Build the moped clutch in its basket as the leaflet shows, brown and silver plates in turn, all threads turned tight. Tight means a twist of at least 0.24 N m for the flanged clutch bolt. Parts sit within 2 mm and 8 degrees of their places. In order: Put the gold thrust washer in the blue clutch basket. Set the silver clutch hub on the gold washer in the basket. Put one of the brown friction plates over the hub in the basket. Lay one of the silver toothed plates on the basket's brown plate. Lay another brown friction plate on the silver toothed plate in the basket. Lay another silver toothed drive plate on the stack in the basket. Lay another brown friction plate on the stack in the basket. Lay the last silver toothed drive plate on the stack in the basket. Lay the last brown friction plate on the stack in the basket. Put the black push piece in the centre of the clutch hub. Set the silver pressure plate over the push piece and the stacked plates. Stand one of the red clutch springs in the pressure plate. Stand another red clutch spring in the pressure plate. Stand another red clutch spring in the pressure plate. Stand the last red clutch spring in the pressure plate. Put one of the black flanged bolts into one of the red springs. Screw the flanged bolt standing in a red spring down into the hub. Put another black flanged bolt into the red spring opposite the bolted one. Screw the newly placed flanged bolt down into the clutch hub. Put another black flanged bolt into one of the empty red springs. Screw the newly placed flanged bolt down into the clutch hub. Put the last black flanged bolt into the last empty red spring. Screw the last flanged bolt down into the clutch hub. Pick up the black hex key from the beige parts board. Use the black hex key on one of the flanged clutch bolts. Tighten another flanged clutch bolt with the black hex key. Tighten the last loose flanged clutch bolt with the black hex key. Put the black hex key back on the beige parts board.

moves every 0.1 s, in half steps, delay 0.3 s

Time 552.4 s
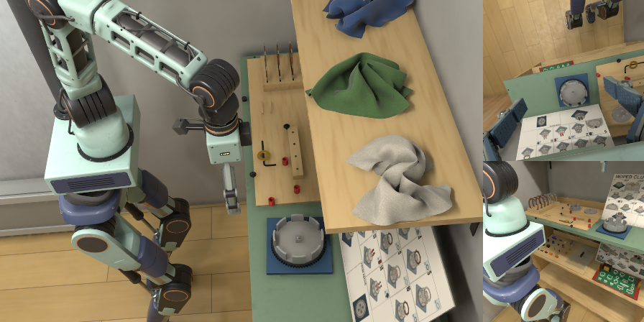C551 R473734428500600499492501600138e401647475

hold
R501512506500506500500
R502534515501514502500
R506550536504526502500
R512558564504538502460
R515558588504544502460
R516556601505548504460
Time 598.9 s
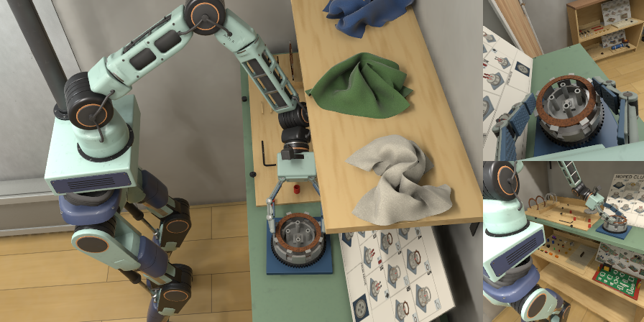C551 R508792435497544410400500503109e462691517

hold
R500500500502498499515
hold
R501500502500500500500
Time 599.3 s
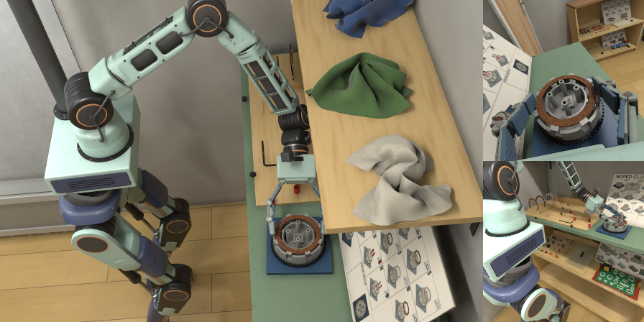C551 R508794435497544410400500503109e462692517

hold
hold
R499500498
hold
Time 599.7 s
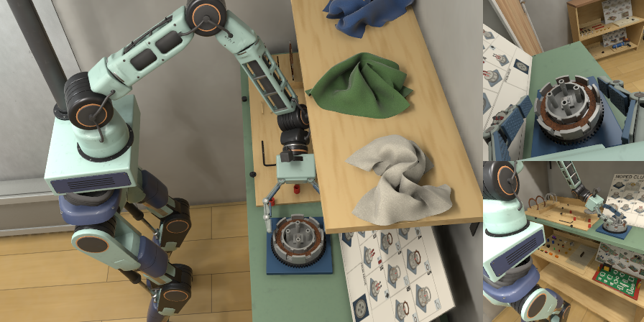C551 R508794435497544410400500503124e462691517

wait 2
R500476500
R500452504501500497500
R500444519507502484500
R500448538512506471500
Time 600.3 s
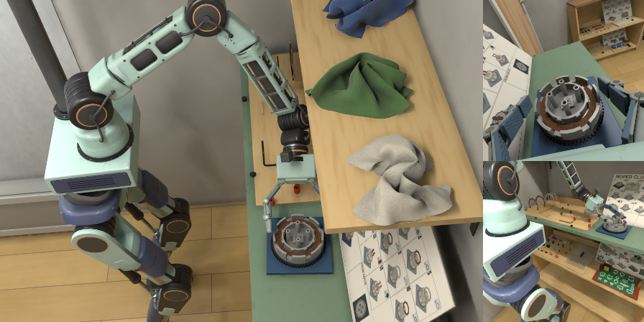C551 R508792435497544410400500503124e461690517

R503450572519508459500
R504454601524510452500
R507462621526514451500
R508472625528514454500
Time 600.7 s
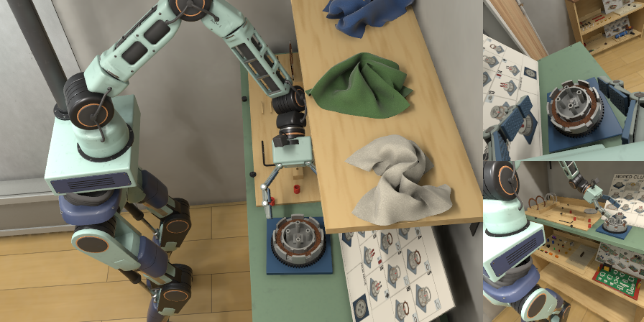C551 R508780443504551414402520507124e451676518

R509480627528514459500
R510482628529516460500
R511488630530516462500
R512492627532516464500
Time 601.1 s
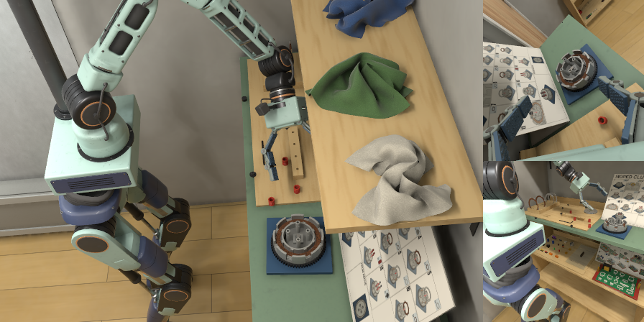C551 R510773470518563425417550523124e438665523

R512494627534516467500
R513496629535514469500
R513498629534514472500
R513502629535516473500
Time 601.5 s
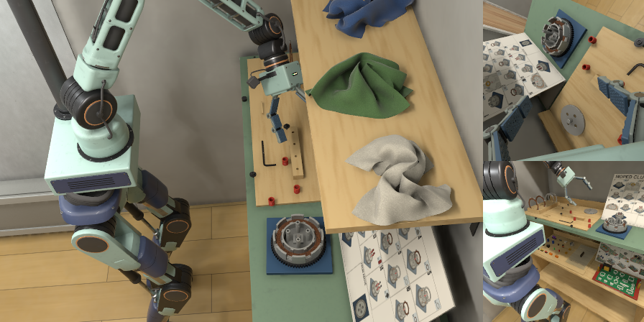C551 R514771498529573438437563545124e430661527

R514506628536516475500
R515506625537514477500
R514508628538514478500
R516512627538516481500
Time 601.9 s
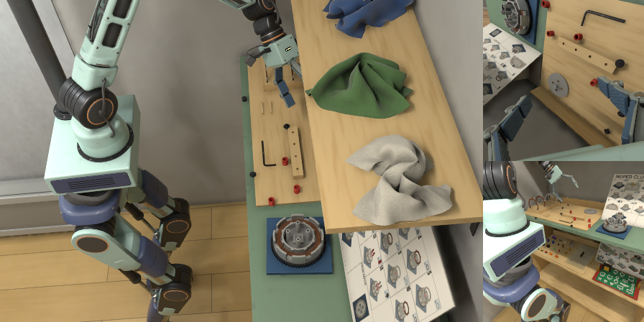C551 R517771526539579453458561568124e426662532

R518516626539514483500
R518518626539514483500
R518522623540514484500
R521528624541514486500
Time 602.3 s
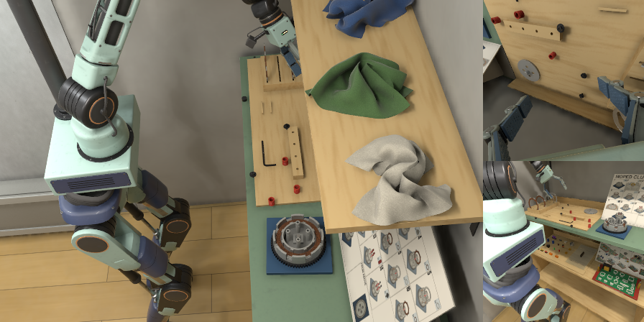C551 R522774554547583471476544587124e426665538

R525536614542512488500
R526540602541510491500
R528538570533508493500
R524534539525506494500
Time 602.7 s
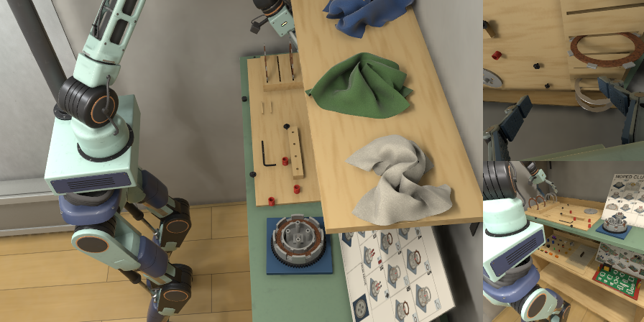C551 R526780581554583490490518598124e428673547

R516520514514504496500
hold
hold
R501500497500498500500
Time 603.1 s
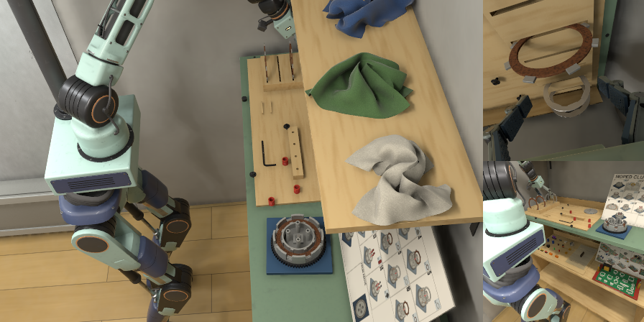C551 R531787591558582502496500600124e430679551

hold
hold
R514518500
R529534501498500501500
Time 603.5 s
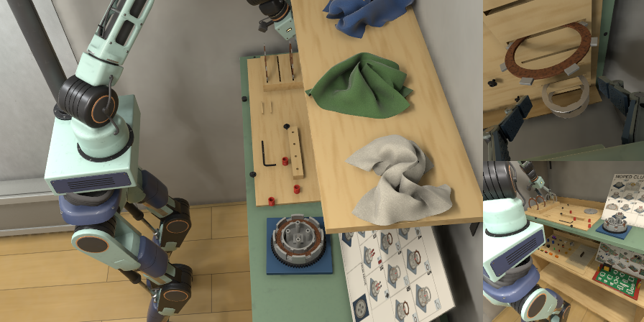C551 R532786591558581503495500600124e431678551

R533540500
R525532503
R514518500
hold
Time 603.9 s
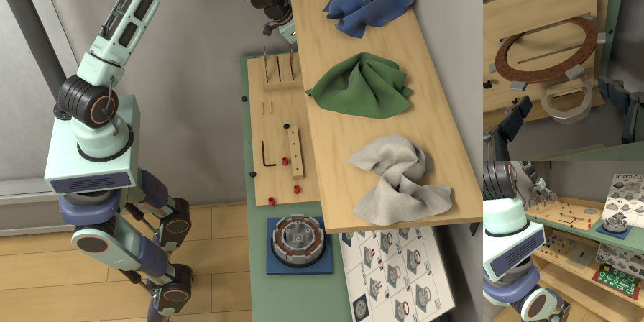C551 R536792591557582502495501600124e435684552

hold
hold
R500500500500500500476
hold
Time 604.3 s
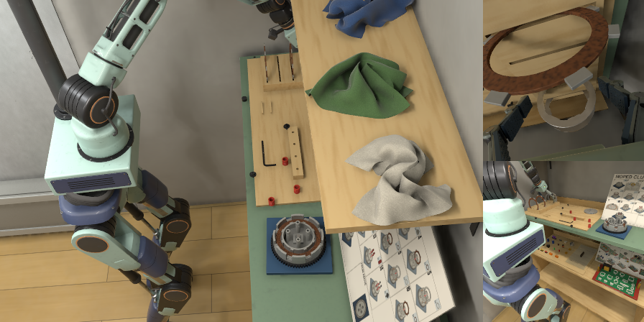C551 R538794591557582502495500600124e437686552

hold
hold
hold
hold
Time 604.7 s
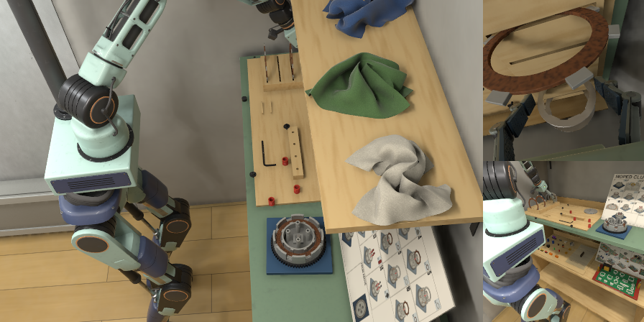C551 R538794591557582502495500600105e437686552

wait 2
R500474500
R500450500499498498500
R499448491492492498500
R497466473482486495500
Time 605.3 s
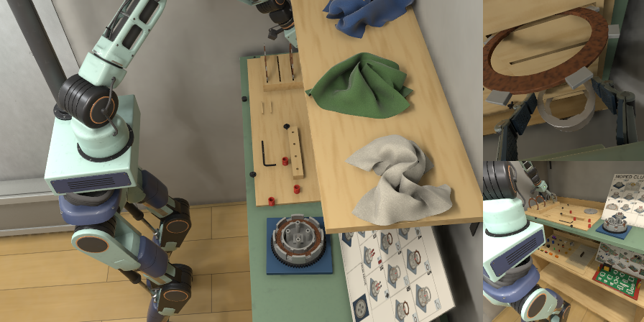C551 R538794591557582502495501600105e436685552

R495476439470476486500
R490480409462470477500
R487482393458470474500
R484482387456474476500
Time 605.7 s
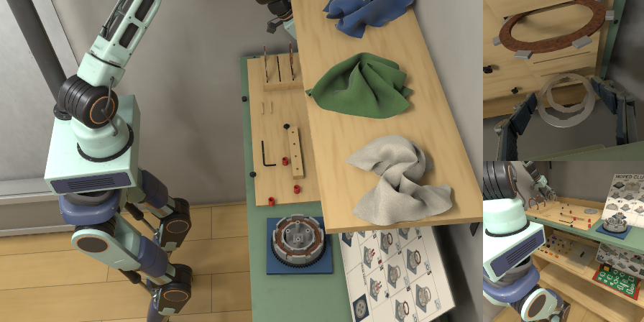C551 R538785587560580500487510599105e432678550

R482484389458478479500
R481482387458482482500
R479480381457486484500
R478476375457486487500
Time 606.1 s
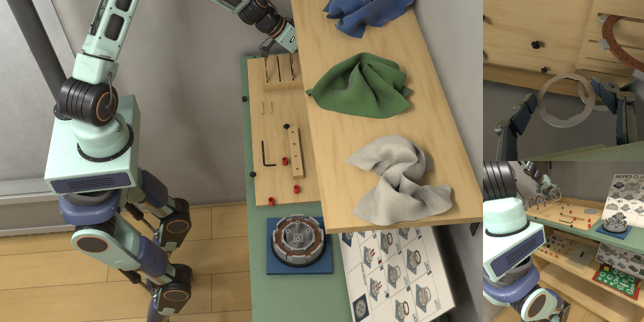C551 R534781564573567492470543585105e412680563

R476474371457486492500e442630565
R476476371459488495500
R476482371461492501500
R474484372460494508500e519562512
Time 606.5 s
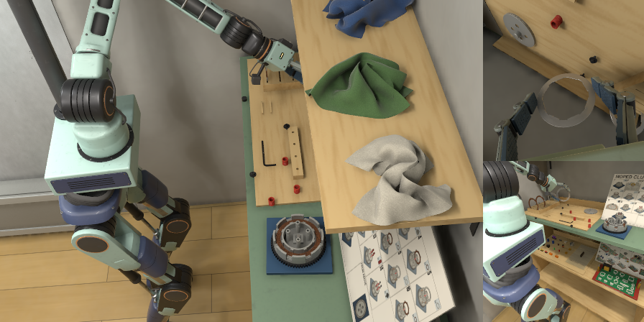C551 R528777538581557483465569563105e395704580

R473486371463496516500e540534501
R472490369463498521500e557516493
R473494371468500527500e568496488
R474496372469500534500e580486481
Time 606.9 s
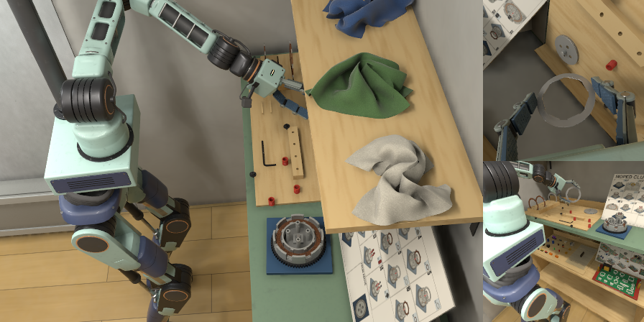C551 R521773510580554472458582537105e399718583

R476502371469502541500e590472470
R478508375469506545500e591474461
R481514375469510552500e597492455
R483522376470512557500e604524451
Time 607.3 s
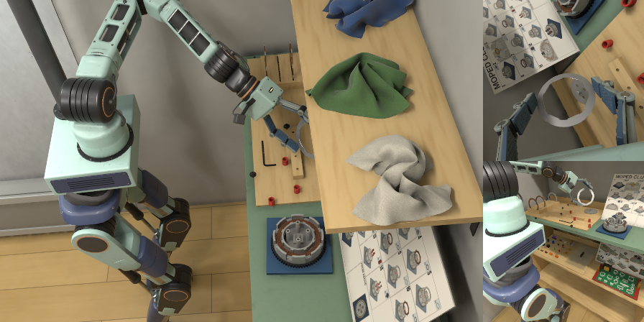C551 R515771482567562459438577517105e416716578

R488530383469516560500e602568452
R490538393467518561500e598604445
R494550407467522561500e587624439
R498554426469524555500e571628429
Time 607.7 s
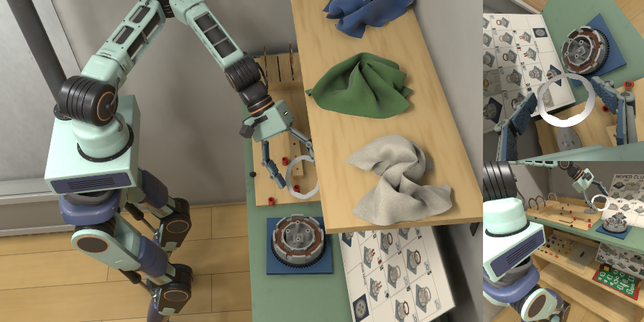C551 R510775455535573441413548509105e438721567

R500552451471520544500e548612437
R499544472477512531500
R499526491488504515500
hold
